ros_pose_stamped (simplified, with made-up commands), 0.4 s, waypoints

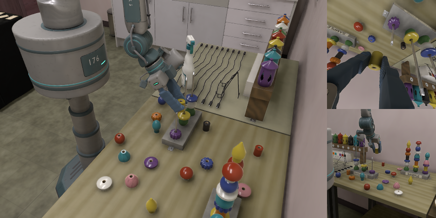R 574 -51 214, 59 11 -80, -20 98 -1, 28. Base. Camera 829 -688 731, -36 69 -62, 89 46 0
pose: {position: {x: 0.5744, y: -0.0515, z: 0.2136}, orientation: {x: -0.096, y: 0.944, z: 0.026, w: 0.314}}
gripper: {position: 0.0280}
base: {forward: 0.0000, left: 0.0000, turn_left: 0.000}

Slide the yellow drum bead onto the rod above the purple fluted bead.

pose: {position: {x: 0.5490, y: -0.0278, z: 0.1971}, orientation: {x: -0.113, y: 0.946, z: 0.036, w: 0.301}}
gripper: {position: 0.0006}
base: {forward: 0.0002, left: -0.0002, turn_left: 0.000}
